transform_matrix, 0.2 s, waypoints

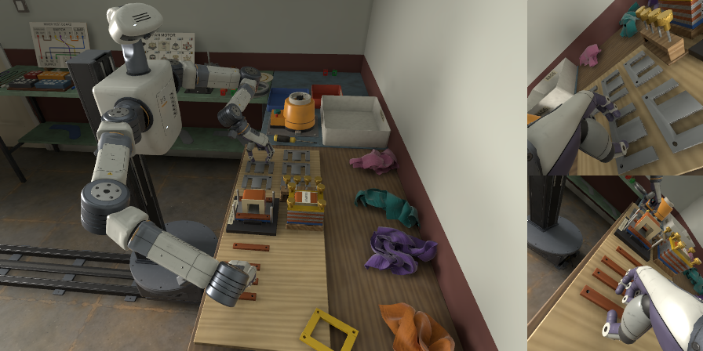R 452 -550 37, 0 1 -100, 0 100 1, 17, tips 17 24 106, 18 69 108, 6 44 74, -10 41 66, -21 39 59. L 452 44 57, 4 0 -100, -100 -7 -4, 42, tips 15 -19 124, 24 -75 125, 6 -76 125, -10 -40 66, -21 -39 59. Base. Camera 590 -1033 807, -9 79 -61, 99 10 -2
right matrix: -1.000 0.004 -0.002 0.452 0.004 1.000 0.006 -0.550 0.002 0.006 -1.000 0.037; gripper: 0.017; thumb: 0.017 0.024 0.106; index: 0.018 0.069 0.108; middle: 0.006 0.044 0.074; ring: -0.010 0.041 0.066; little: -0.021 0.039 0.059
left matrix: 0.069 -0.997 0.036 0.452 -0.998 -0.069 0.004 0.044 -0.002 -0.036 -0.999 0.057; gripper: 0.042; thumb: 0.015 -0.019 0.124; index: 0.024 -0.075 0.125; middle: 0.006 -0.076 0.125; ring: -0.010 -0.040 0.066; little: -0.021 -0.039 0.059
base: 0.000 0.000 0.000

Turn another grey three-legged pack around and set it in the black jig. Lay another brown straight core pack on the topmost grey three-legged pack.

right matrix: -1.000 0.004 -0.002 0.452 0.004 1.000 0.001 -0.551 0.002 0.001 -1.000 0.025; gripper: 0.018; middle: 0.006 0.044 0.073; little: -0.021 0.040 0.059
left matrix: 0.069 -0.997 0.036 0.452 -0.998 -0.068 0.004 0.045 -0.001 -0.036 -0.999 0.044; thumb: 0.015 -0.018 0.124; middle: 0.006 -0.075 0.125
